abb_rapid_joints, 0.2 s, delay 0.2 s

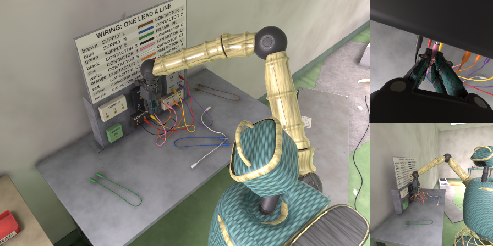R joints 141 17 38 96 -42 -60 39, 774 -59 165, 9 2 -100, 9 -100 -1, 11. Torso joints 458. Base. Camera -189 483 1193, 55 -42 -72, -61 -79 0
MoveAbsJ [140.7,16.7,37.9,95.6,-42.1,-59.9,39.3], vmax, fine, tool0;
g_MoveTo 10.7;
Set_torso [457.5];
Set_base [0.0,0.0,0.0];

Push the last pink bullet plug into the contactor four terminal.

MoveAbsJ [141.5,16.3,37.0,96.8,-45.4,-55.0,41.8], vmax, fine, tool0;
g_MoveTo 0.0;
